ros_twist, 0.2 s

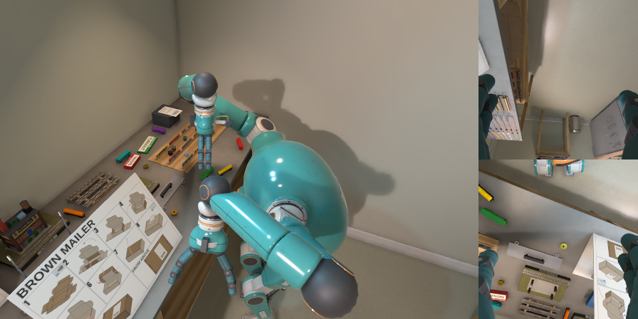R 304 -15 304, 0 0 -100, 0 100 0, 126, tips 0 -75 146, 12 74 147, -12 74 147. L 299 381 207, 12 47 -88, -96 27 1, 126, tips 0 75 145, 12 -74 147, -12 -74 147. Base. Camera 273 717 866, -9 -77 -63, -100 6 6

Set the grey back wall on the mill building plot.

right_twist: {linear: {x: 0.022, y: -0.095, z: 0.012}, angular: {x: 0.00, y: 0.00, z: -0.15}}
right_gripper: {position: 0.120}
right_thumb: {thumb_x: 0.000, thumb_y: 0.024, thumb_z: 0.000}
right_index: {index_x: 0.000, index_y: -0.025, index_z: 0.000}
right_middle: {middle_x: 0.000, middle_y: -0.025, middle_z: 0.000}
left_twist: {linear: {x: 0.000, y: 0.000, z: 0.000}, angular: {x: 0.00, y: 0.00, z: 0.00}}
left_gripper: {position: 0.126}
left_thumb: {thumb_x: 0.000, thumb_y: 0.000, thumb_z: 0.000}
left_index: {index_x: 0.000, index_y: 0.000, index_z: 0.000}
left_middle: {middle_x: 0.000, middle_y: 0.000, middle_z: 0.000}
cmd_vel: {linear: {x: 0.000, y: 0.000}, angular: {z: 0.00}}
